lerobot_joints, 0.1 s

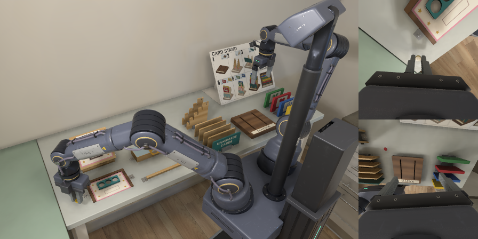R joints -2 0 -16 95 -20 80 -11, 364 -376 230, 0 0 -100, 0 -100 0, 110. L joints 47 33 3 70 -17 63 -97, 404 602 46, 1 0 -100, -85 -52 -1, 16. Torso joints 478. Base. Camera -367 803 932, 60 -54 -59, -65 -76 2
{"right_j1.pos": -1.8, "right_j2.pos": 0.3, "right_j3.pos": -15.6, "right_j4.pos": 95.2, "right_j5.pos": -19.7, "right_j6.pos": 80.2, "right_j7.pos": -11.2, "right_grip.pos": 100, "left_j1.pos": 47.3, "left_j2.pos": 33.0, "left_j3.pos": 3.0, "left_j4.pos": 70.3, "left_j5.pos": -17.5, "left_j6.pos": 63.0, "left_j7.pos": -97.4, "left_grip.pos": 15, "t1.pos": 478.3, "forward.pos": 0.0, "left.pos": 0.0, "turn_left.pos": 0.0}

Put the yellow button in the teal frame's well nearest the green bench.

{"right_j1.pos": -1.8, "right_j2.pos": 0.3, "right_j3.pos": -15.6, "right_j4.pos": 95.2, "right_j5.pos": -19.7, "right_j6.pos": 80.2, "right_j7.pos": -11.2, "right_grip.pos": 100, "left_j1.pos": 41.4, "left_j2.pos": 30.2, "left_j3.pos": 1.0, "left_j4.pos": 76.4, "left_j5.pos": -17.8, "left_j6.pos": 60.8, "left_j7.pos": -83.7, "left_grip.pos": 11, "t1.pos": 478.2, "forward.pos": 0.0, "left.pos": 0.0, "turn_left.pos": 0.0}
